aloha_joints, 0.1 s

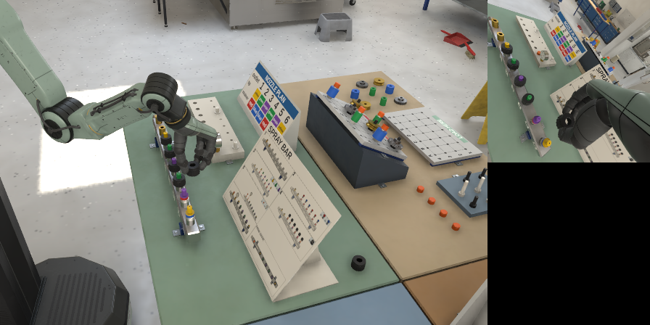R joints 31 26 97 25 -108 -60, 590 -218 242, -8 -17 -98, 77 61 -17, 28, tips 19 31 148, 31 79 150, 7 79 150, -13 51 67. Torso joints 823. Base. Camera 582 -1160 977, 12 78 -61, 99 -13 3
[0.544, 0.462, 1.701, 0.441, -1.884, -1.054, 0.25, 0.019, 0.031, 0.148, 0.031, 0.079, 0.150, 0.007, 0.079, 0.150, -0.013, 0.051, 0.067, 0.823, 0.000, 0.000, 0.000]

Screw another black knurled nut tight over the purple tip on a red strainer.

[0.545, 0.412, 1.688, 0.488, -1.893, -1.191, 0.12, 0.022, 0.061, 0.139, 0.029, 0.063, 0.145, 0.008, 0.065, 0.144, -0.013, 0.051, 0.067, 0.823, 0.000, 0.000, 0.000]
